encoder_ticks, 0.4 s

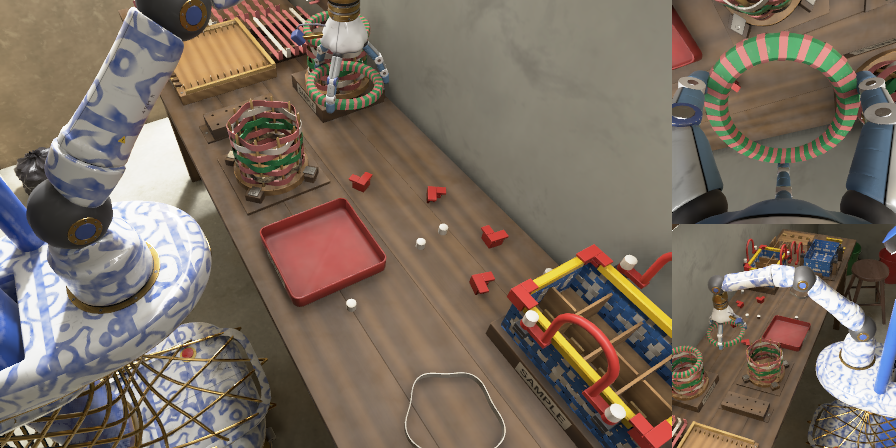R joints -13 41 4 61 -3 78 -25, 613 149 183, 0 -1 -100, 75 67 0, 142, tips 0 -87 143, 73 42 144, -76 43 143. Torso joints 476. Base. Camera 195 -593 757, 29 56 -77, 88 -48 -1
1899,2514,2094,2744,2013,2933,1764,142,0,-87,143,73,42,144,-76,43,143,476,0,0,2048

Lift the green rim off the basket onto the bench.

1910,2645,2091,2649,2007,2890,1748,141,-1,-67,149,50,28,151,-50,26,151,476,0,0,2048
